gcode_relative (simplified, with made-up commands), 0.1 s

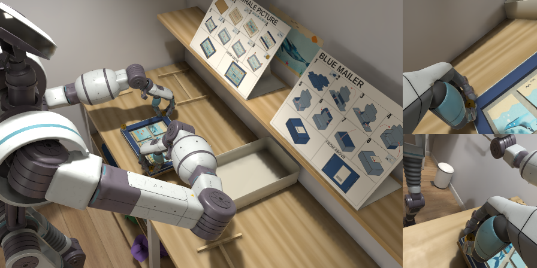R 450 100 53, 0 -2 -100, -59 81 -1, 13, tips 23 42 152, 34 75 154, 8 76 154. L 648 393 54, 0 2 -100, -99 11 1, 13, tips 21 -42 152, 34 -75 154, 8 -74 153. Base. Camera -25 -972 1342, 40 61 -68, 86 -51 5

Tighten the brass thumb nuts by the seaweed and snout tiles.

T1 G91 G1 X-1.2 Y0.2 Z0.1 A0.2 B0.0 C-8.8 S0.0
T1 M100 (thumb) 0.0 -0.9 0.9
T1 M100 (index) 0.4 1.1 0.0
T2 G91 G1 X-0.3 Y0.8 Z0.2 A0.1 B-0.2 C-8.4 S0.0
